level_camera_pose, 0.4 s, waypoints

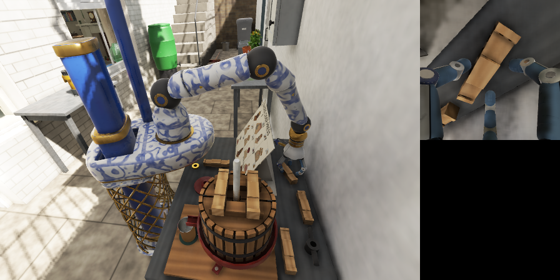R 334 669 653, 0 100 -1, 98 1 19, 62, tips 0 -39 146, 33 20 146, -33 20 146. Base. Camera 701, -4 58 81, 100 8 0
R584667413500600499598501519062t500500500i500500500m500500500 B500500500

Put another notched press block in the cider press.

R584670413500600499598500519062t500501500i499499500m501499500
